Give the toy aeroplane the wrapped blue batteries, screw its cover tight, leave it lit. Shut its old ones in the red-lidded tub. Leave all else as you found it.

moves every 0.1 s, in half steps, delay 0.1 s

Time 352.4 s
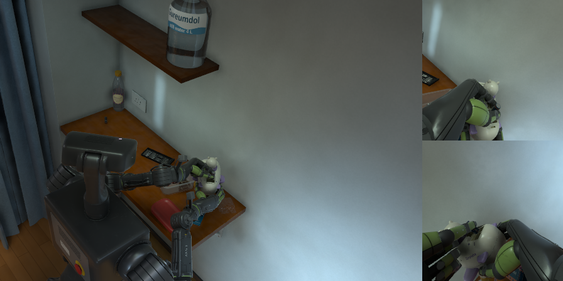C539 R540785523498513599600503502073t515503625i521592626m504590625r488585621l472604602e519811406 L539763519593537500499501400004t515467625i516440627m507456568r490459560l478460554e439792520

Lt500506499i499494499m500500502r500500502l500500502
Lt500503499i499497499m500501504r500500503l501502503
Lm499501505r500499503
L500498498t500499500r500500502l501501503
Li500501500r500500502
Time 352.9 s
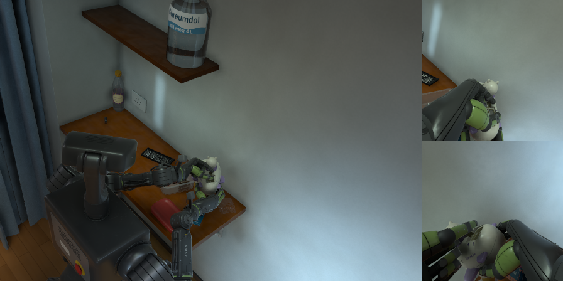C539 R540785523498513599600503502073t515503625i521592626m504590625r488585621l472604602e519811406 L539763519593537500499501400010t515471624i515436625m506457572r490458563l479462557e439792520

Lm500500502
Lr500500502l500500501
Lr500501501
Lr500501501
Lr500501501
L495494497
L477478497e492490513
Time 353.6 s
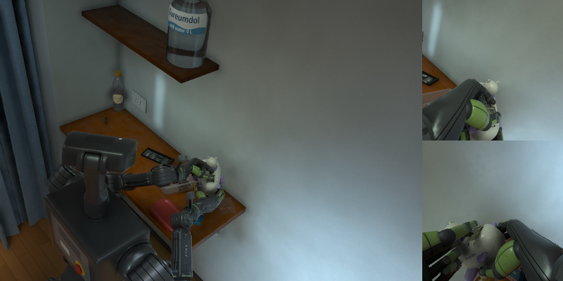C539 R540785523498513599600503502073t515503625i521592626m504590625r488585621l472604602e519811406 L539763519593537500499501400009t515471624i515437625m506457574r490460566l479462559e439792520

L457458498e487482522
L447450498e487482522
L449454498
L469470497
L490488498
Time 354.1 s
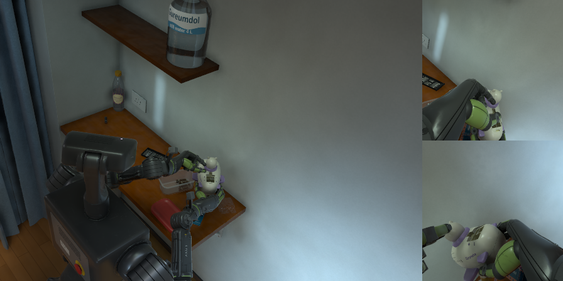C539 R539785523498513599600503502073t515503625i521592626m504590625r488585621l472604602e519811406 L528754520593537500499501400009t515471624i515437625m506457574r490460566l479461559e436789525

hold
hold
hold
R536496458 L507546505504510526500i500499500
R573498420e555494419 L514596514508518551500e476488518
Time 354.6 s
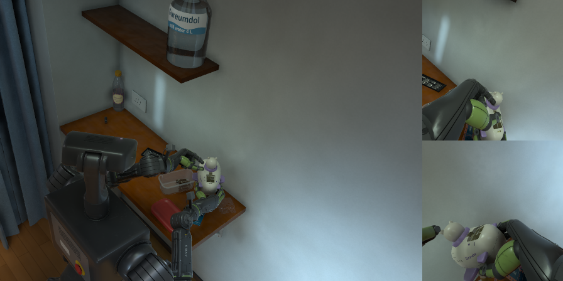C539 R540785522498513599600503502073t515503625i521592626m504590625r488585621l472604602e519811406 L527754520592539499499501400009t515471624i515437625m506457574r490460566l479461559e436788525

R591498403e568484401 L519616517509520559500e481482521
R591498405e562476400 L521614517509520561500
R589496408e553468397 L519614519509522561500
R582496415502500500500e544462404 L519614517509522561500
R549496446e526474442 L519616517509520559500
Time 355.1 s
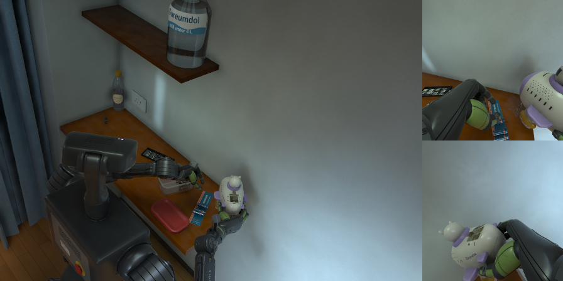C539 R565785497498513599600503502073t515503625i521592626m504590625r488585621l472604602e534806381 L532788525555583490478504403009t515471624i515436625m506457574r490460566l479461559e434784529

R515496480e507492481 L519608515508518555500
Rt506554487m500480497e498502500 L510566511505512536500
L501520504
R496496501
hold
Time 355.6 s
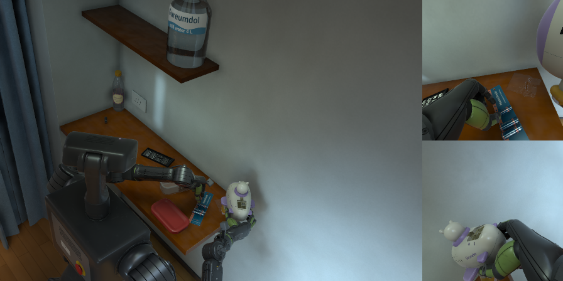C539 R569785493498513599600503502073t516503625i520592626m503590625r488585621l472604602e537803373 L534807528524597491466500406009t515471624i515436625m506457574r490460566l479461559e442782528

hold
hold
R498498502
hold
R496496501
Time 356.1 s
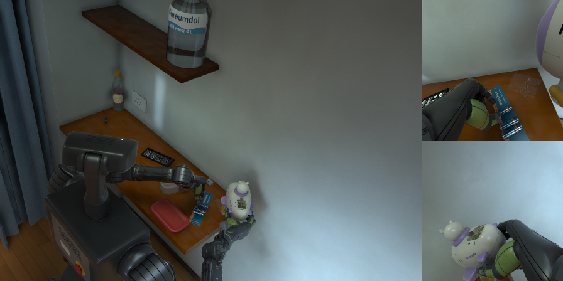C539 R569785493498513599600503502073t516503625i520592626m503590625r488585621l472604602e537803374 L534807528524597491467500406009t515471624i515436625m506457574r490460566l479461559e442782528

hold
hold
hold
L498520498500498500500
L498538498500496500500
L498540498500496500500
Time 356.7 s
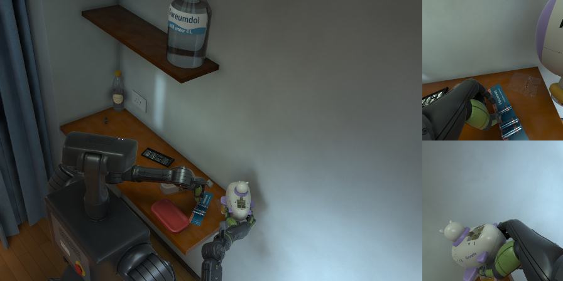C539 R569785493498513599600503502073t516503625i520592626m503590625r488585621l472604602e537803374 L534810528524597491467500405009t515471624i515436625m506457574r490460566l479461559e442782528

L496530499
L498524498
Rt504554487i500463495 L498520500
L498512500
hold
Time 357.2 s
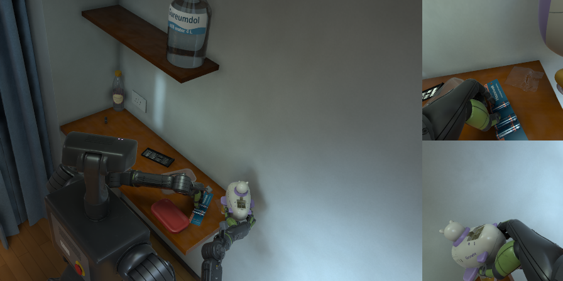C539 R568785493498512599600503502073t515503625i520592626m503590625r488585621l472604602e537803374 L534817528525597492469500405009t514471624i515436625m506457574r490460566l479461559e440786526

Lt501500500
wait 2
L498504498i499499500
L497502496
L497500496
hold
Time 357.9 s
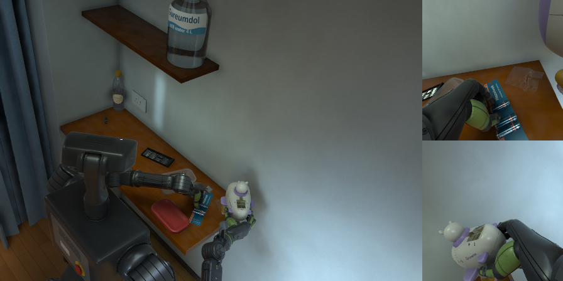C539 R569785493498513599600503502073t515503625i521592626m503590625r488585621l472604602e537803374 L534817528525597492469500405009t515471624i515436625m506457574r490460566l479461559e440786526

hold
Lt500495500i500504500
hold
Li500505500
Lt500496500i501505500
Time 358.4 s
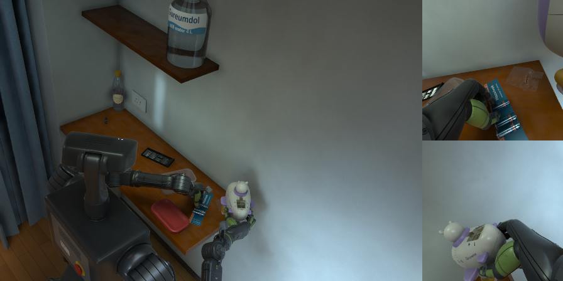C539 R568785493498513599600503502073t515503625i521592626m503590625r488585621l472604602e537803374 L534817527525597492469500405005t515467624i515438625m506457574r490460566l479461559e440786526

Lt500495500i501505500
Lt500499500i500503500
Lt500496498i500505498m500500499r500500499
L498502500t501494497i501507497m500500497r500500497l501499498
Lt501491498i502508498
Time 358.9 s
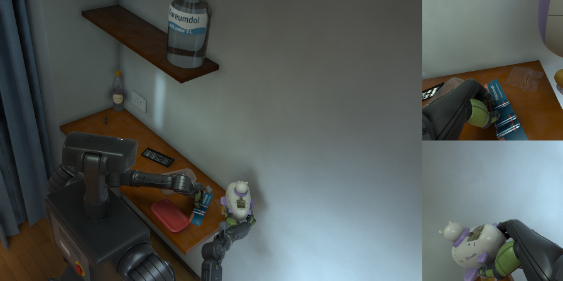C539 R569785493498513599600503502073t515503625i521592626m503590625r488585621l472604602e537803374 L534817527525597492469500405003t515466624i516441626m506457574r490460566l479461559e440786526

Li501507498m500500497r500500497l501500497
Lt501492498m500500497r500500497l500500498
hold
Lm500500497r500500497l500500498
hold
Lm500500497r500499498l500499498
L498500498
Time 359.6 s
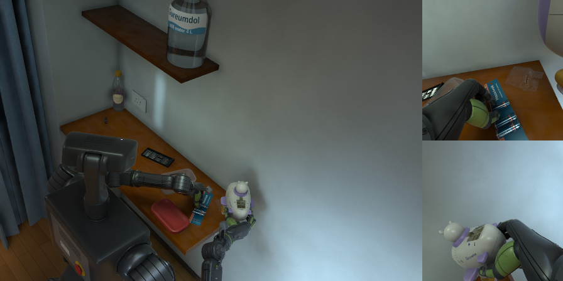C539 R569785493498513599600503502073t515503625i521592626m503590625r488585621l472604602e537803374 L534817528525597492469500405002t515466624i516442625m506456568r490460560l479461554e440786526

L498496498
L498490498m500499499r500499499l500499499
L498484498i501505499
L498480498t501494499i501504499r500499500l501500500
L498474500m500500501r500500501l501500501
L498466500m500501502
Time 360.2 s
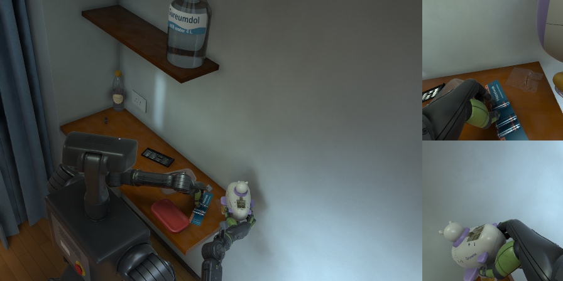C539 R569785493498513599600503502073t515503625i521592626m503590625r488585621l472604602e537803374 L534815527524597492469500405002t515466624i516441626m506455566r490458558l478459553e441785526

L500460498r500500501l500500501
L498462498
L498476498
hold
hold
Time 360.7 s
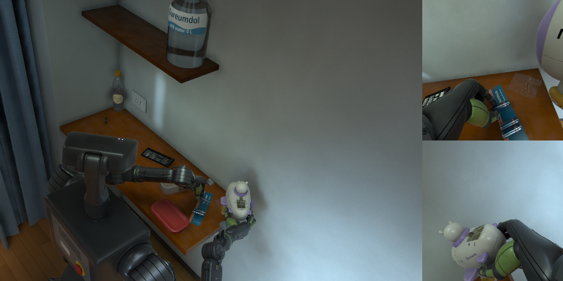C539 R569785493498513599600503502073t515503625i521592626m503590625r488585621l472604602e537803374 L534807527524597492469500405002t515466625i516441626m506456568r490458560l478459554e443783527

hold
L487452484514516498500e492478517
L475404465526532496500e486464530
L468386460532540495500e487454534
L468390460536544497500e487452534
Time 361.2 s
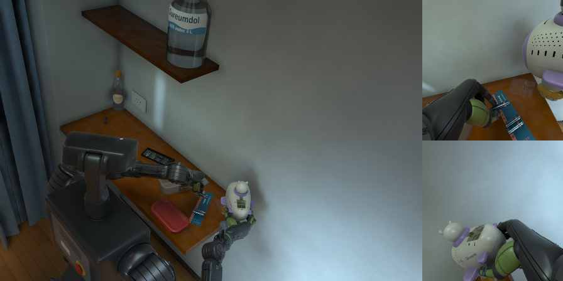C539 R569785493498513599600503502073t515503625i521592626m503590625r488585621l472604602e537803374 L531794523526597500455512412002t515466625i516441626m506456568r490458560l478459554e441779531

L472390462540550496500e485448533
R495498505 L474396463542554496500t501493498i501506498e478446532
R470496529 L479404469544556495500i501507498m500500499e470446531
R444496555 L482414474544556495500t501492498r500500499l500500499e460448530
R429496567 L485426480542556494500m500499498
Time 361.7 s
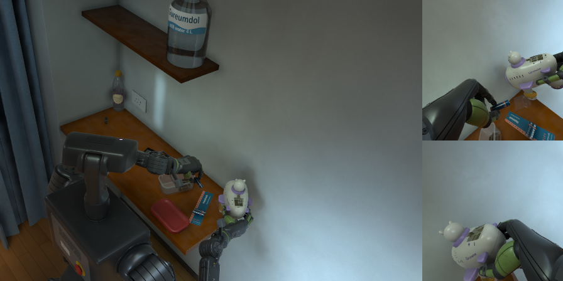C539 R565785497498512599600503502073t515503625i521592626m503590625r488585621l472604602e536804377 L525766514536590524422543454002t515466625i516441626m506456567r490458560l478459554e436764539

R428496570e457526579 L489436483544556493500
R430496569e459518577 L494442487544558493500
R433496567e457514575 L496446488544558493500
R433496565e452510574 L499454492544556493500
R436496560502500500500e455506565 L503464495544558495500
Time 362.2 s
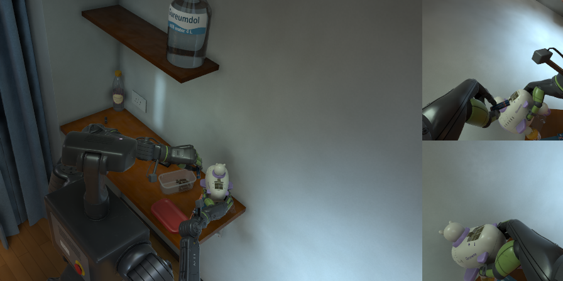C539 R546785516498513599600503502073t515503625i521592626m503590625r488585621l472604602e524810398 L523750511556575535417553519002t515465625i516441626m506455566r490458559l478459553e421753545

R461496536 L508474501544558495500
R487496510 L513484504544556493500
L517496506538548494500e470456502
L518504509532540495500e486454500
L518508511528536496500e498472500
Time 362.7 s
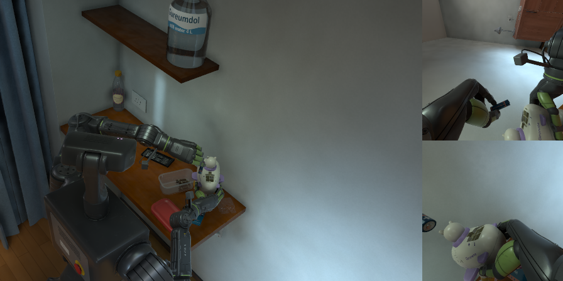C539 R539785523498512599600503502073t515503625i521592626m503590625r488585621l472604602e518811407 L526746512575559529442538573002t515465625i516441626m506455566r490458559l478459553e410743546

Re500502502 L519514515526534496500e512506500
L521524517528534496500e524540500
L523528517528536498500e540558498
L520520511524530496500t501495498i500506498e538550496
L510510500512516498500m500501501e520526497
